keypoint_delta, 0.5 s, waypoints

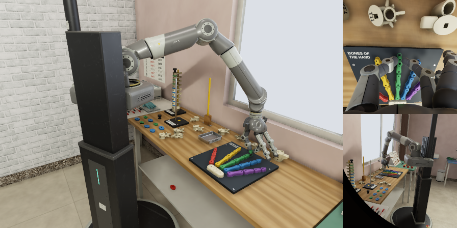R 424 590 996, 3 100 -6, 55 -7 -83, 8, tips 0 -16 176, 30 113 166, 0 15 178, -30 114 166. Base. Camera 644, 0 37 93, 100 0 0

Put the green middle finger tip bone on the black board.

R499504499506500496497501508t500503499i500500500m500496499r500500500 B500500500
